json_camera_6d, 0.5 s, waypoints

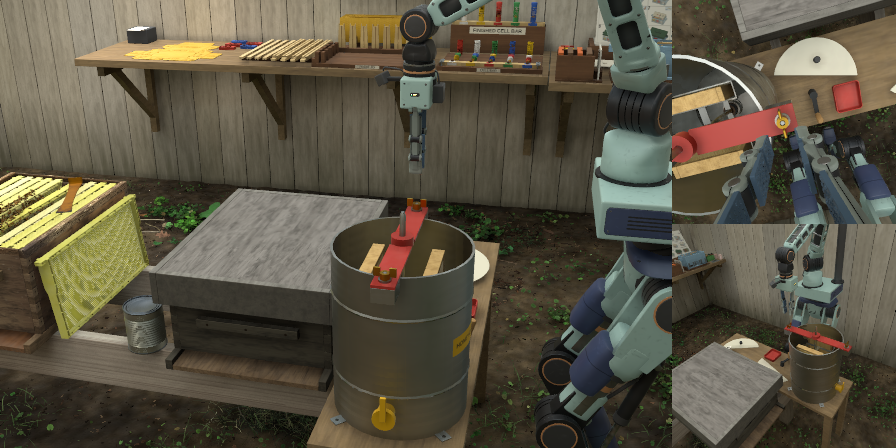R 169 -132 1599, 2 92 40, 26 -39 88, 28. Base. Camera 1000, -2 -92 -40
{"arm": {"position": [0.169, -0.132, 1.599], "rotation": [-0.966, -0.084, 0.246, 0.259, -0.394, 0.882], "gripper": 0.028}, "base": [0.000, 0.000, 0.000]}

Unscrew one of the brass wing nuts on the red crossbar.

{"arm": {"position": [0.172, -0.066, 1.625], "rotation": [-0.965, -0.081, 0.248, 0.260, -0.393, 0.882], "gripper": 0.028}, "base": [0.000, 0.000, 0.000]}
